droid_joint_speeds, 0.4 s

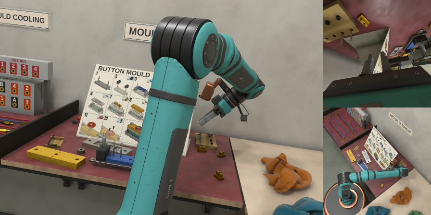R joints 6 7 101 38 92 -119, 664 78 133, -21 65 -73, -95 -30 1, 21. Base. Camera -396 -253 444, 87 42 -24, 46 -88 11

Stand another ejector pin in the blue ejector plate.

[-0.04, 0.19, -0.16, 0.04, -0.02, -0.03, 0.81, 0.000, 0.000, 0.000]
